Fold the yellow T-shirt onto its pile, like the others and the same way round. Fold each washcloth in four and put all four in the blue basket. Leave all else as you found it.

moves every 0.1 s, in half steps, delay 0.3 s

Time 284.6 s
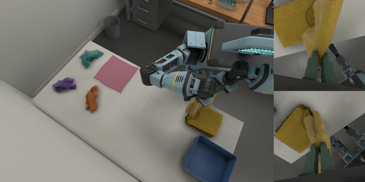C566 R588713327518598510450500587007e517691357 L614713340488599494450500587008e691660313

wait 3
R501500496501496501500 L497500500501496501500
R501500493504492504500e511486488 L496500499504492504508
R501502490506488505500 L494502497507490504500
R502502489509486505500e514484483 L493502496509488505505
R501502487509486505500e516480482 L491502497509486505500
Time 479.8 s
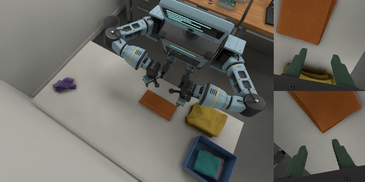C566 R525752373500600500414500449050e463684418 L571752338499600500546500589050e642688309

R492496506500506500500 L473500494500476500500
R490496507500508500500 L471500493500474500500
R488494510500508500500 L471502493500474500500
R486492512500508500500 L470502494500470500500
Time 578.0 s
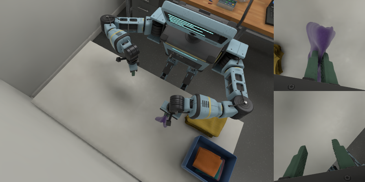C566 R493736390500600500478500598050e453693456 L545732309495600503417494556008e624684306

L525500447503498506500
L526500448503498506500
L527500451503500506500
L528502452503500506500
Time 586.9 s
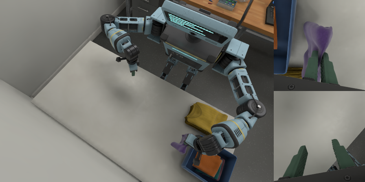C566 R493737391500600500478500598050e453692456 L569733269483598512419479555009e643690303

L525504485503500506492
L528504485504500504500
L528506485506500505500
L526506486504500507500
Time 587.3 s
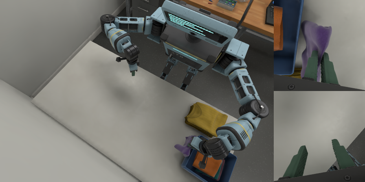C566 R493737391500600500478500598050e453692456 L574733266479597514420474554008e647692303

L528506485504498507500
L531508485504498507500
L531510485503500506500
L531510485502500504500e517502502
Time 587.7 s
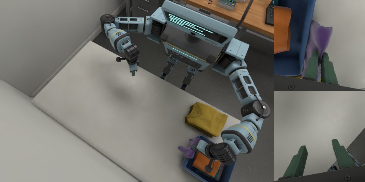C566 R493737391500600500478500598050e453692456 L580735262475595517421470553007e651694303

L529510486502500504500e517500502
L532514486502500504500
L532518486503500503500
L531516485503500503500
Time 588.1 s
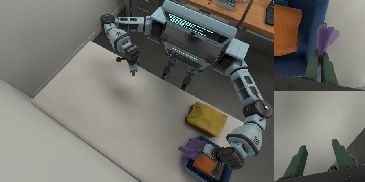C566 R493736390500600500478500598050e453692457 L587737259471594519422465552007e655695304

L529516483
L528516482
L528516482
L528518482
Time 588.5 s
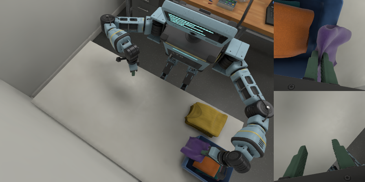C566 R493736391500600500478500598050e453692457 L594740256469593521423463552007e658697304

L528518482
L528516482497500497500
L525514482496500493500
L525512482496500493500
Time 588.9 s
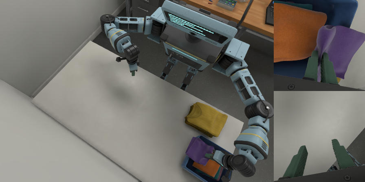C566 R493737391500600500478500598050e453692456 L600744252469593521423463552007e659698305

L526512483496500493500
L526510483491500489500
L526510483490500485500
L525506482490500485500e499488499
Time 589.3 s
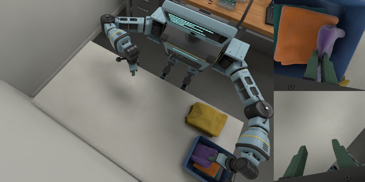C566 R493737391500600500478500598050e453692456 L605747248472594519422467552007e659699304

L523506484490500485500
L514502491493500490500
L506502497497500494500
hold
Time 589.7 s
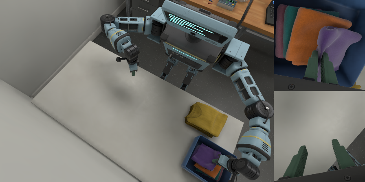C566 R493737391500600500478500598050e453692456 L611749244481597512419477554007e659698305

hold
hold
hold
hold
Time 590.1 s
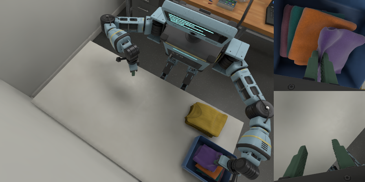C566 R493737391500600500478500598050e453692456 L613750243486599509418483555007e659697305

hold
L503502497499500499500
L505504494498500496513
L507504493497500494500
L508502491496500493518
L510498493493500490500
L508496494491500489500
L510496495492500488500
